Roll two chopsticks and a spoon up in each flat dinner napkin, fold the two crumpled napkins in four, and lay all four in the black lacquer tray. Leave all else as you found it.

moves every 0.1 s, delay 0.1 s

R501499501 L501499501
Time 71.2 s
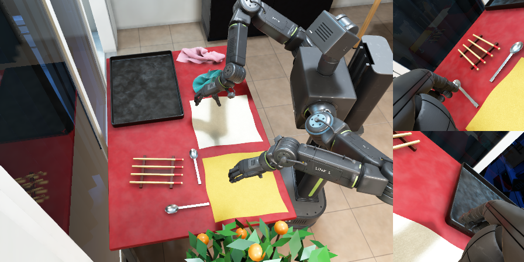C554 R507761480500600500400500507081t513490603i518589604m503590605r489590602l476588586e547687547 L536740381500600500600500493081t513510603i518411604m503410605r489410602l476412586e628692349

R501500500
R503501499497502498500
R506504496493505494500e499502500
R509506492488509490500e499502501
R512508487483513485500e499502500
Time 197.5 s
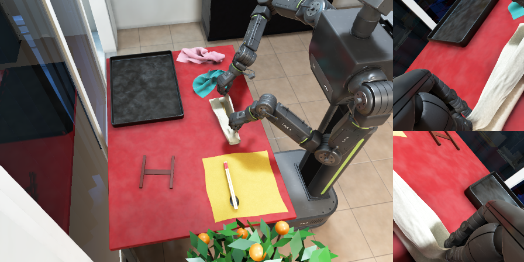C554 R525771504501600500409501460000t512531606i521540605m506542607r491536547l482535542e577700577 L534769454500600500598500481000t512471605i520460605m505459606r492464547l482465543e619750414

R478502495501500498500 L476503495e474497489
R479503495501500497500 L477505495e474496486
R479504495502500497500 L477506495e475495486
R481506496502500497500 L478509495e477494486
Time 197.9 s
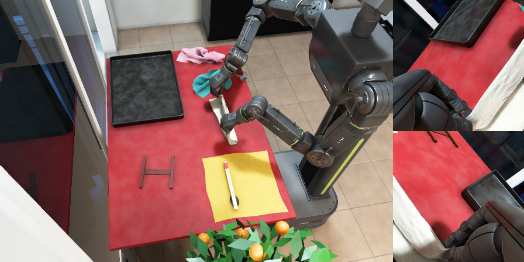C554 R517772503504600501409504460000t512531606i521540605m506542607r491536547l482535542e572701574 L526770452500600500598500481000t512471605i520460605m505459606r492464547l482465543e610749410

R482508496 L480511496e478494484
R485509497501500498500 L484514496e481494483
R488509497 L488514497e485495486
R492509498501500499500 L491512497e489495488
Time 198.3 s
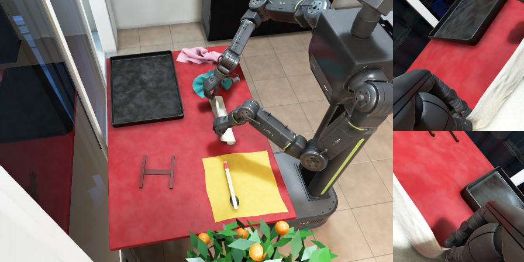C554 R511776502507600503409508460000t512531606i521540605m506542607r491536547l482535542e568703570 L519775451500600499598500481000t512471605i520460605m505459606r492464547l482465543e603747405

R494507498 L494510498e491496491
R497505499 L497506499e493497493
L499503499
hold
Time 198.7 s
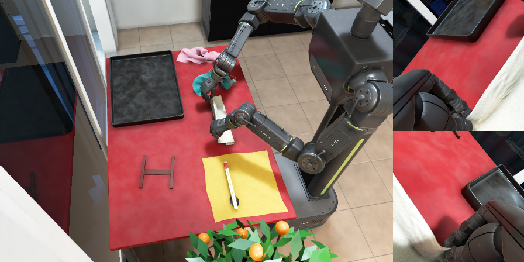C554 R510778502507600503409508460000t512531606i521540605m506542607r491536547l482535542e567704568 L517778451500600500598500482000t512471605i520460605m505459606r492464547l482465543e601746403

L501500499500501500500
hold
hold
hold
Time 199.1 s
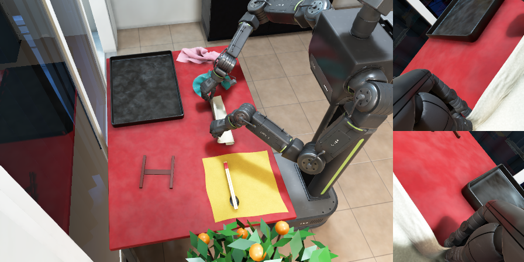C554 R510778502507600503409508460000t512531606i521540605m506542607r491536547l482535542e567704569 L517778451500600500598500481000t512471605i520460605m505459606r492464547l482465543e601746402

R497500499501500499500 L498500499500500499500
R494500498501500498500 L496501499500500498500e490496497
R491501497501500497500 L493503498500500497500e486494495
R490502497501500497500 L493504498e485493493
R491504497501500497500 L493505498500500497500e486493494
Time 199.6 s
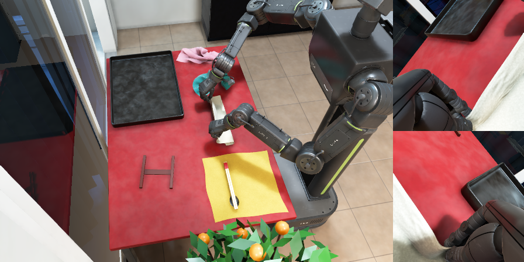C554 R507778502510599504409511460000t512531606i521540605m506542607r491536547l482535542e564705566 L516779451502600499598498481000t512471605i520460605m505459606r492464547l482465543e597744401

R492504498501500498500 L494505498e487493495
R493505498501500498500 L495506498499500497500e487493496
R493505498501500498500 L496506498e488493496
R493507498502500498500 L496506499500500498500e489494496
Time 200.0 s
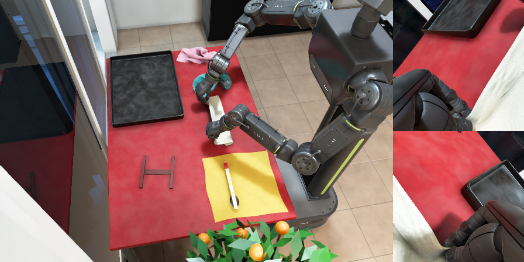C554 R504780501513599505410514460000t512531606i521540605m506542607r491536547l482535542e562705564 L513781450505600499598495481000t512471605i520459605m505459606r492464547l482465543e593742400

R494507498 L497507499500500498500e490494496
R495507498501500499500 L498506499500500498500e490494496
R497505499 L499506499e492495496
R498503499 Le494496497
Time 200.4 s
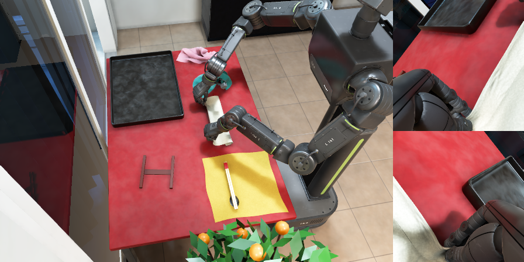C554 R502783501515599507410517460000t512531606i521540605m506542607r491536547l482535542e560707561 L512783450508600498598492481000t512470605i520459605m505459606r492464547l482465543e590740398

hold
hold
hold
hold
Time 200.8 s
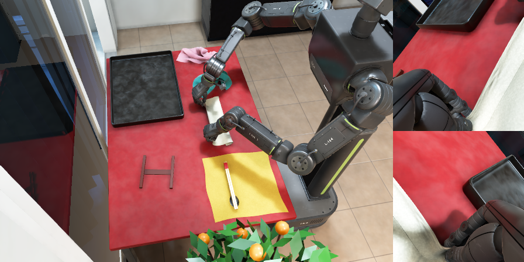C554 R501783501515599507410517460000t512531606i521540605m506542607r491536547l482535542e560707561 L512784450508600498598492481000t512470605i520459605m505459606r492464547l482465543e589740397

hold
hold
hold
L502499499
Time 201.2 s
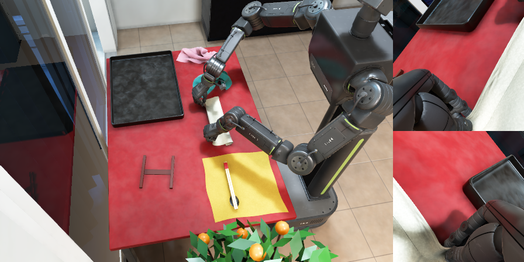C554 R501783501515599507410517460000t512531606i521540605m506542607r491536547l482535542e560707561 L512784450508600498598492481000t512470605i520459605m505459606r492464547l482465543e589740397

hold
hold
hold
Lt502486495
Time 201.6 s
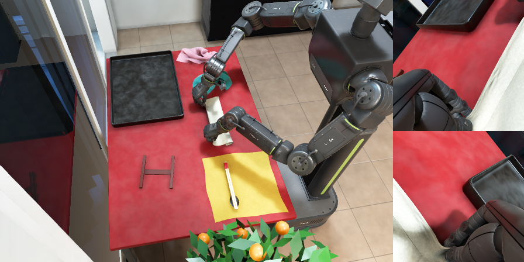C554 R501783501515599507410517460000t512531606i521540605m506542607r491536547l482535542e560707561 L512784450508600498598492481000t512470605i520459605m505459606r492464547l482465543e589740397

Rt502512496i499499499m500497497r500500501l500500501 Lt501491497i499502499m500502498r500500501l500500501
Rt501501498i500509501m500506498r500497503l501499503 Lt501500498i501491501m500492499r500501503l501501505
Rt501493498i500513500m500513499r500498507l501498506 Lt501506499i501485501m500486499r500503506l500501504
Rt501491499i500514500m499513500l500499504 Lt500508500i499487500m500486500r500502506l501502505
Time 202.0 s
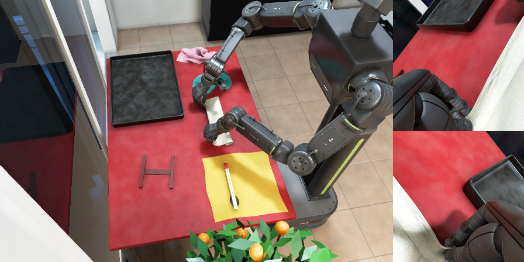C554 R501783501515599507410517460000t512532605i520543606m506545605r492534549l482534544e560707561 L512784450508600498598492481002t513470604i521455606m506455605r492465549l482466545e589740397

Ri499510499r500500504 Lm500492500l500501503
Rt500496500m500503500l500500501 Lt500503500r500500503
Ri500502500r500500502l500500501 Ll500500501
Rm500499500r500500501l500500501
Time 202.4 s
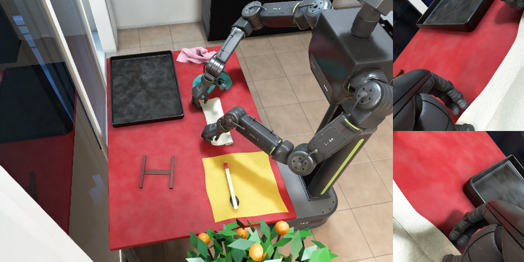C554 R501783501515599507410517460020t513523604i520555605m505556606r492534555l482533548e560707561 L512784450508600498598492481020t513477604i520444605m506444605r492466555l482467549e589740397

Rl500500501
hold
hold
R501495499t500494500i500506500m500506500 L500494499500500501500t500506500i500494500m500494500
R500489499500500501500t500489500i500512500m500511500 L500487498500500502500t500512500i500488500m500488500e495496492
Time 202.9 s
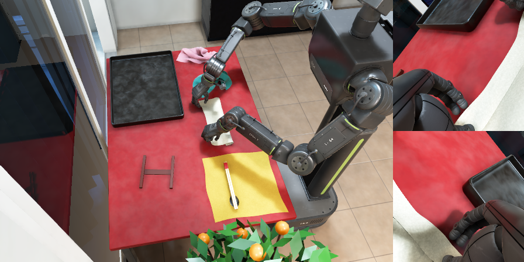C554 R501783501515599507410517460023t513522604i520557605m505557606r492534555l482533549e560707561 L512784450508600498598492481023t513478604i520443605m506443605r492466555l482467550e589740397

R501482499499500503500t500484500i500516500m500516500 L500479495501500504500e494493484
R503477497498501504500t500485500i500515500m500515500 L502475490501499504500t500507500e496493480
R509476492498504504500i500509500 L503476482501498504500
R514479487498507504500 L506480475501497503500
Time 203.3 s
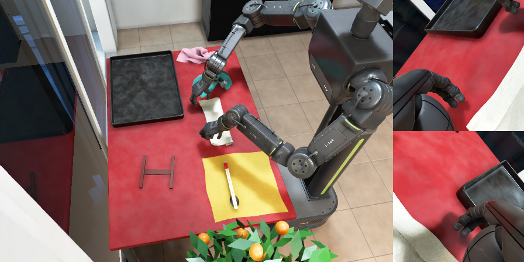C554 R502777500512599505409512461057t513505604i520575606m505574606r492534555l482533549e561705564 L512776447503600499598496482044t513489604i520432605m506432605r492466555l482467550e588738391

R518484482499508503500 L506485469501497503500
R519488481499508502500 L506489467500496502500
R519492482500508501500 L506493468500497502500
R517494484500507501500 L505495472500497501500
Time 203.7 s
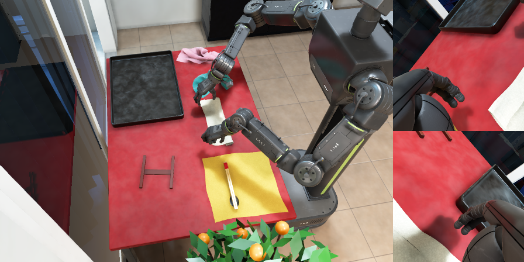C554 R508772494509600503405509470060t513503604i520575605m505576606r492534555l482533549e562706564 L513772437500600500599500486044t513489604i520432605m506432605r492466555l482467550e592738383

R514495487500506501500 L505497476500497501500
R512497489500505501500 L504497481
R510498491500504500500 L504497485500498500500
R508499493500503500500 L503498489
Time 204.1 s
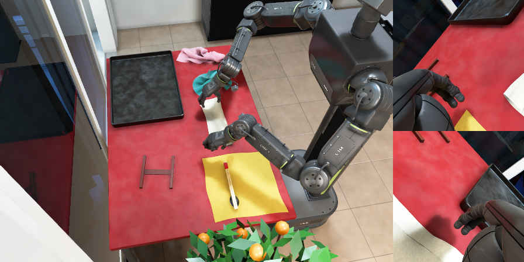C554 R512771490508600502403508476060t513503604i520575605m505576606r492534555l482533549e562708562 L515771430500600500599500489044t513489604i520432605m506432605r492466555l482467550e596737378

L502499493500499500500
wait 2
R501499500
hold
R501499499t500504500i500498500m500497500l501499501 L501499499
